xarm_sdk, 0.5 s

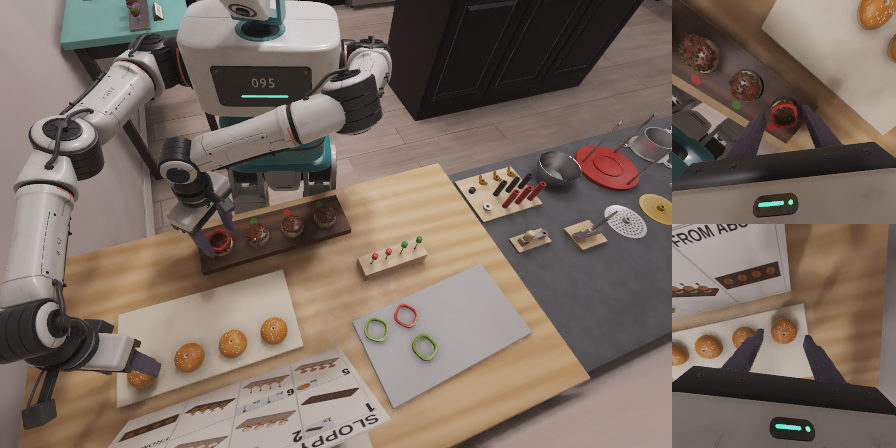R 650 -250 65, 0 0 -100, -10 -99 0, 74. L 377 -123 69, 0 0 -100, 87 -49 0, 67. Base. Camera 774 89 736, -54 8 -84, 7 100 5
right.set_servo_cartesian([649.6, -250.3, 64.6, -179.9, -0.1, -6.0])
right.set_gripper_position(494)
left.set_servo_cartesian([377.5, -122.6, 68.5, -179.8, -0.1, 60.9])
left.set_gripper_position(445)
base.move(0.0, 0.0, 0.0)

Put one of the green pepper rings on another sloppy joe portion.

right.set_servo_cartesian([649.6, -250.1, 64.6, -179.9, -0.1, -6.0])
left.set_servo_cartesian([427.8, -31.9, 76.9, -180.1, 0.0, 57.0])
